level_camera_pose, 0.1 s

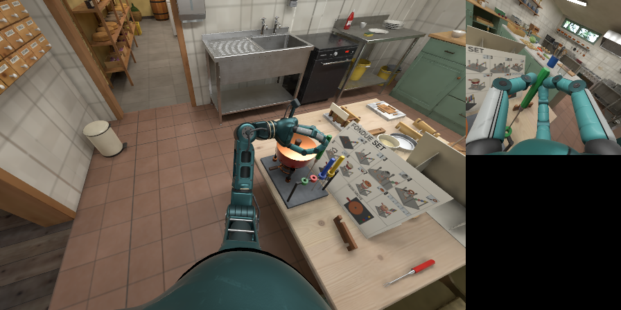R 277 371 372, 90 2 -45, -45 1 -90, 9, tips 0 -21 153, 7 4 148, -7 4 148. Base. Head 9 49. Camera 1558, 0 75 66, 100 0 0
R569593343590502455455501410009t500500500i500500500m500500500 B500500500 E500500

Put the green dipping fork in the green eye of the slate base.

R569595343590502455455501410000t500518492i492496495m508495495
